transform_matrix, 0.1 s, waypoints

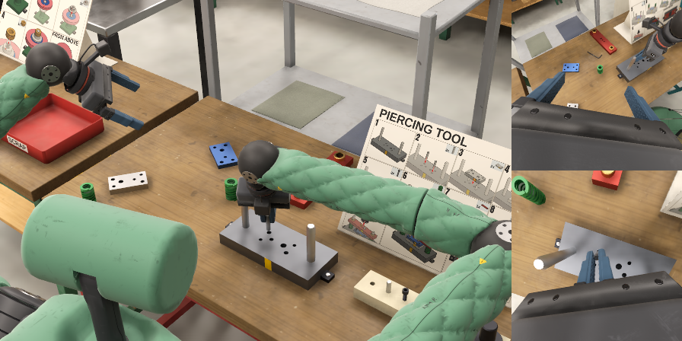R 684 145 78, 30 13 -94, 39 -92 0, 9. L 633 441 311, 60 -47 -65, -74 -64 -23, 110. Camera -406 -550 1149, 67 45 -59, 52 -85 -4
right matrix: 0.870 0.389 0.303 0.684 0.367 -0.921 0.128 0.145 0.329 -0.001 -0.944 0.078; gripper: 0.009
left matrix: 0.308 -0.736 0.603 0.633 -0.612 -0.638 -0.466 0.441 0.728 -0.226 -0.647 0.311; gripper: 0.110

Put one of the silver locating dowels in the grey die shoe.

right matrix: 0.870 0.388 0.303 0.684 0.367 -0.922 0.128 0.144 0.328 0.000 -0.945 0.068; gripper: 0.000
left matrix: 0.307 -0.736 0.604 0.634 -0.613 -0.638 -0.466 0.441 0.728 -0.227 -0.647 0.311
